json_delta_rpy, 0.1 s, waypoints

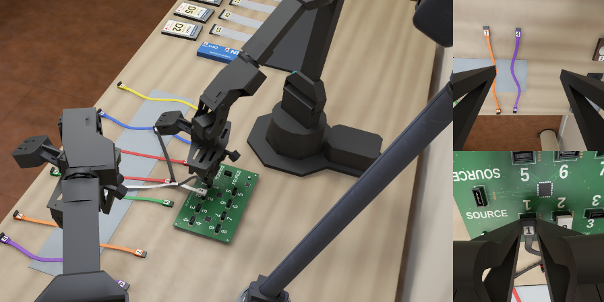R 198 -263 29, 1 1 -100, 1 100 1, 13. L 288 43 191, -2 4 -100, 2 100 4, 66. Camera -62 579 966, 19 -69 -70, -94 -32 7

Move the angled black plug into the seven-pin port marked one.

{"right": {"position": {"x": -0.1, "y": -0.1, "z": 0.4}, "rotation": {"roll": -0.2, "pitch": 0.5, "yaw": 0.2}, "grip": 0.36}, "left": {"position": {"x": 0.5, "y": -1.0, "z": -0.5}, "rotation": {"roll": -0.3, "pitch": -0.3, "yaw": -0.2}}}
